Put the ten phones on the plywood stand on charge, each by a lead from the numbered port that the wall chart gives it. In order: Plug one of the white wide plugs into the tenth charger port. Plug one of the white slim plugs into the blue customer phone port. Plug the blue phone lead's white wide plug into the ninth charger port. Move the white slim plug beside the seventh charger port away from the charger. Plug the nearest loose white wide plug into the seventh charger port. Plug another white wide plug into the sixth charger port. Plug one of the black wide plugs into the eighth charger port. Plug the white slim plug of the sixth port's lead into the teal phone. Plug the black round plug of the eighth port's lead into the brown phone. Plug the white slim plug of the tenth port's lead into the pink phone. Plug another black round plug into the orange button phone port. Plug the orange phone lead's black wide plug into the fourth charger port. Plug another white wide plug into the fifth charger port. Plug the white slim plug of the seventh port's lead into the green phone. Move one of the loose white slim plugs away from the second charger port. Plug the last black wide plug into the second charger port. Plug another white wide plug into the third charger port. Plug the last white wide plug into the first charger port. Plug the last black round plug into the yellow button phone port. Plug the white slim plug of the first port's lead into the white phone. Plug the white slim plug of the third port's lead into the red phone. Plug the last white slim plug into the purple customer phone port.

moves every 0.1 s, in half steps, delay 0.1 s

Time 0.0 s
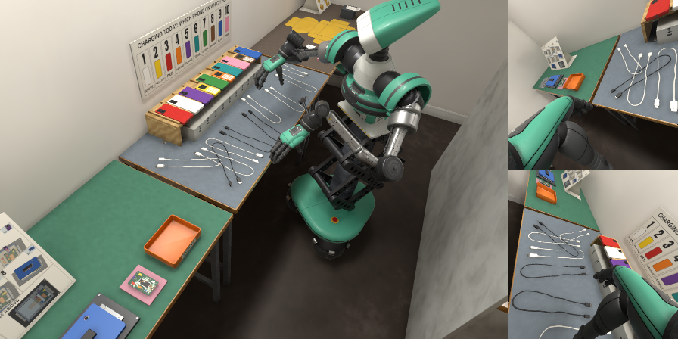C546 R528700578500600501408501462096t515488623i521606624m504606625r487607622l472604602e562699657 L540711473500600500592501539096t515512623i521394624m504394625r487393622l472396602e630707453

hold
Rm500498500
Ri498500500m500481499r500489501l500498501
Ri496500500m500456485r500458494l502476507
Ri495500500m502445462r502437467l506446496
Rm502460457r503450448l507440468
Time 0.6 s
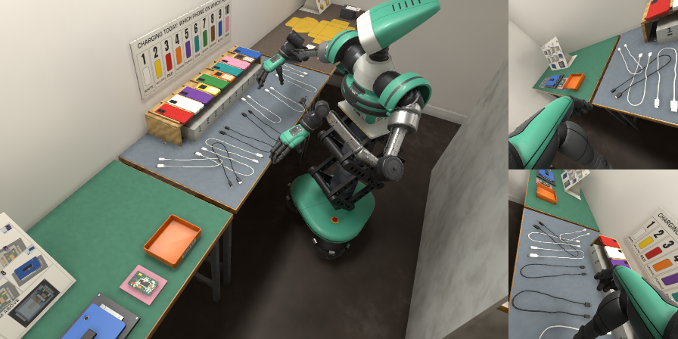C546 R528700578500600501408501462085t515488623i518605624m504571617r487576620l473588608e562699657 L540711473500600499592501539096t515512623i521394624m504394625r487393622l472396602e630707453

Ri498500500m502483470l505463455
Rl501490465
Rm500499494l500500486
Ri500499500m500500495r500501495l500501494
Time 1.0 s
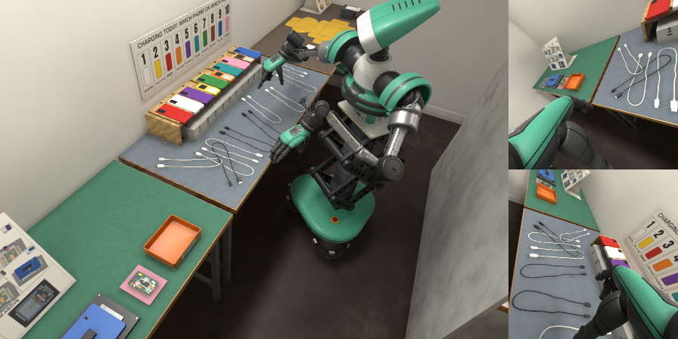C546 R528700578500600501408501462071t515488623i515605624m506543579r490539571l478539564e562699657 L540711473500600499592501539096t515512623i521394624m504394625r487393622l472396602e630707453

R500500500500504500500t500506501i500494501 L505494495
R500498502498510499500t500511501i500489501e499490504 L515486486500498500500
R500498502496520499500t500512501i500486498e497478511 L530476472502494501500
R501496504491530498500t500511499i500486492e495468514 L547468455504490501500
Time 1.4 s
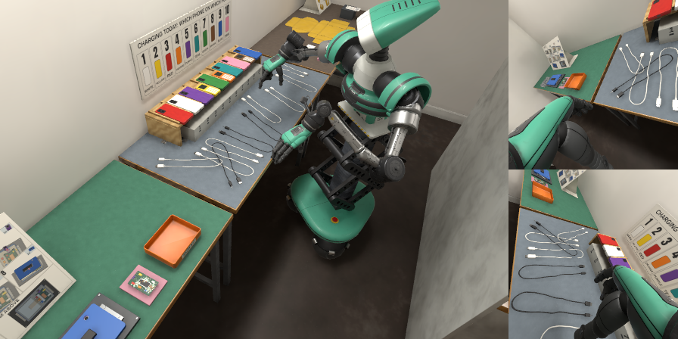C546 R528700578501600500406501467058t515496624i515596625m506543574r490540566l479539560e561698657 L543709471499600500592501540096t515512623i521394624m504394625r488393622l472396602e631706453

R499496504489540499500t500511493i500486485e492466510 L563470437505486503500
R499496504489546499500t500513485i500489486e491466504 L576476425507482502500
R500498506487550499500t500510484i501490491e490470500 L586488417509476504500
R498498507485552499500t501509489i502490497e489472497 L591498411509474504500
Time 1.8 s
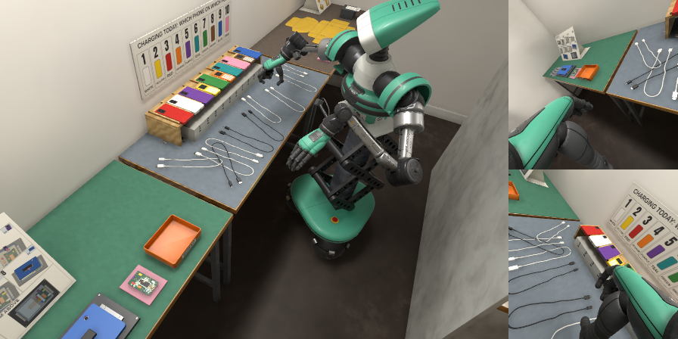C546 R527700578501600492400500497032t516513614i516577609m506543574r490540566l479539560e560691659 L557703457497600504586501550096t515512623i521394624m504394625r488393622l472396602e644704447

R492504510488554501500t501511495i501494499e489476497 L593506411509472504500e613496499
R485510514488552503500t501510499i500495500e491476498 L591506411510472506500e596516520
R476522518488552503500t500504499i500498499e497480505 L584510417508474506500e569536530
R469530524487552505500t500503498i501493497m500500498r500500498l500500498e501482506 L576508425505478503500
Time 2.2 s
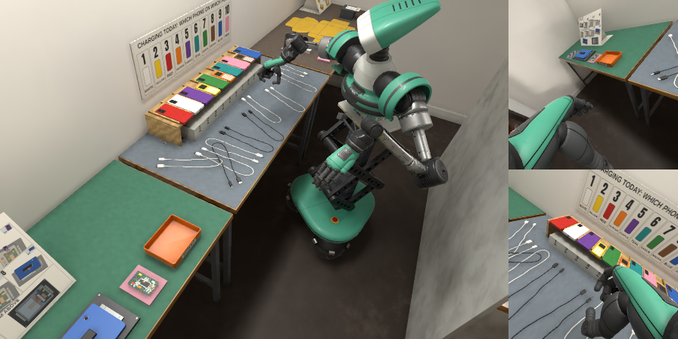C546 R525701581494598483407500536017t517524607i517569608m506543574r490540566l479539560e558686659 L576704438490599510575501567096t515512623i521394624m504394625r487393622l472396602e668704447

R462536528489552507500t500499500i500497500m500501500r500500499l501500500e503494505 L559506440504484501500
R460540529490552509500t501502500i500499501m500500501r500500501e501508498 L539504459502490501500
R458542531490554509500t501501500i500500501r500500501l500500501e499512494 L521504478
R458544531492552508500t501507498i501493497m500500498r500501498l500500499e494500493 L508502492
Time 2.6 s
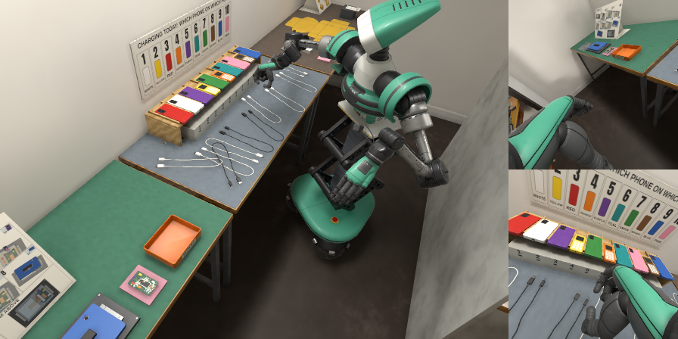C546 R517708586483596480424500565014t517525606i517565607m506544574r490540566l479539559e559684660 L587705427486598512568501574096t515512623i521394624m504394625r487393622l472396602e676710453

R458542529492552510500t500502500i500500501m500501500r499500500l500499500e489486490
R458542529495552512500t500502500i500498500r499500500l500500499e486484487
R461538526495548512500t500499501i500504501m500500502r500500501l500500501e484484483
R465534525497544511500t500499501i500502500e483484482
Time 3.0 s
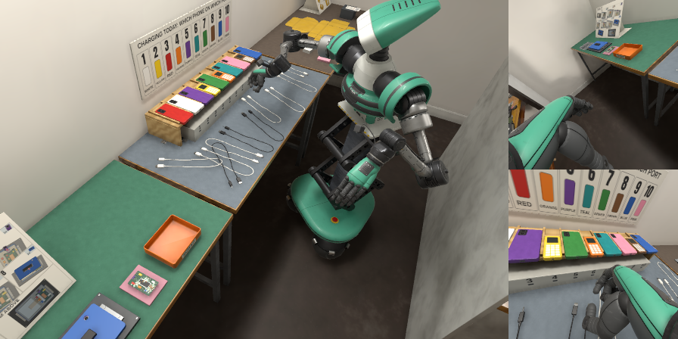C546 R506719593466593485459500591009t517529605i518563607m506544574r490540566l479539559e557683658 L588705426487598511567501574096t515512623i521394624m504394625r487393622l472396602e676711454

R472528519498534509500e488494484
R481518513499522504500e493500489
R490510509499512502500e497500495
Re498498499
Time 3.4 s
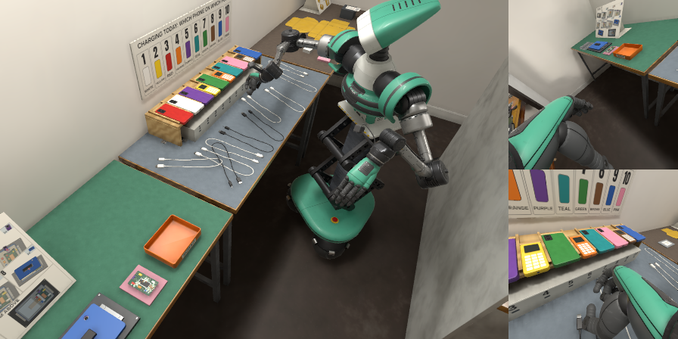C546 R501724597459591492481500598011t518528606i518565607m506544575r490540566l479539560e554681655 L588705426487599511567501574096t515512623i521394624m504394625r487393622l472396602e676711453

R500500500
hold
hold
hold
B500500499
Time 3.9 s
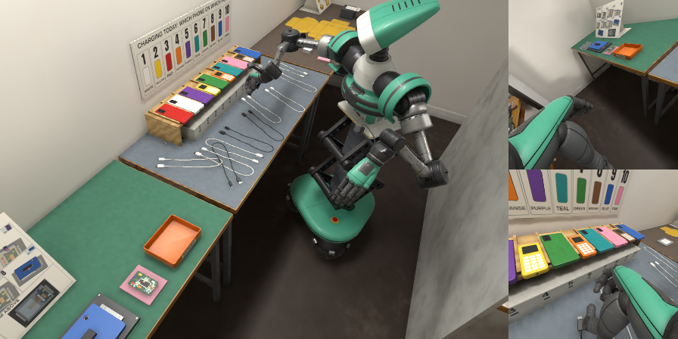C546 R500724597458591492481500598011t518528606i518565607m506544575r490540566l479539560e554681654 L588705426487598511567501574096t515512623i521394624m504394625r487393622l472396602e676711453

B501501494
B502502484
B503503473
B504503464
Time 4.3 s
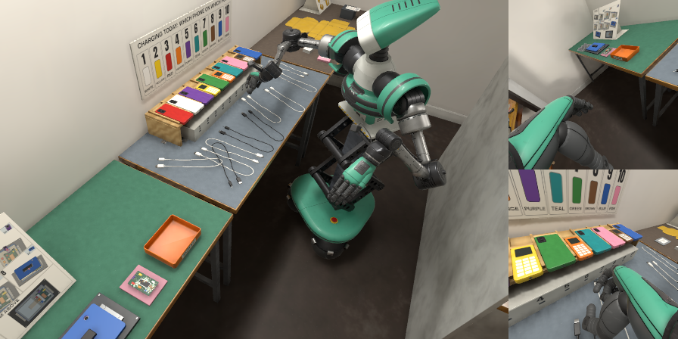C546 R501724601458591493485500599011t518528606i518565607m506544575r490540566l479539560e555681656 L583705427487598512570501572096t515512623i521394624m504394625r487393622l472396602e673711452

B505504454
B505505445
B506506437
B507507431
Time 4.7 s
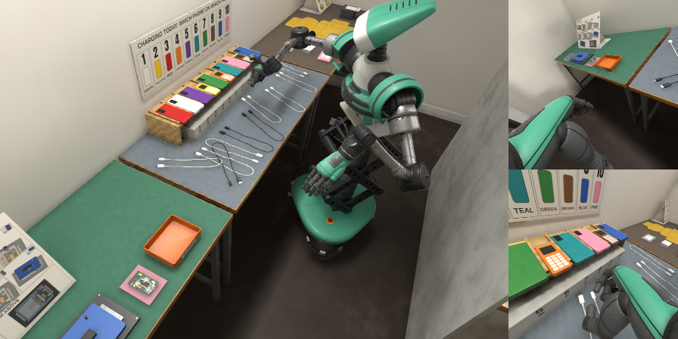C546 R505724617458591499497500600011t518528606i518565607m506544575r490540566l479539560e567681665 L565705434489598513578500563096t515512623i521394624m504394625r487393622l472396602e656711447

L500500500 B508508426
B509508423
B509507421
B509507420
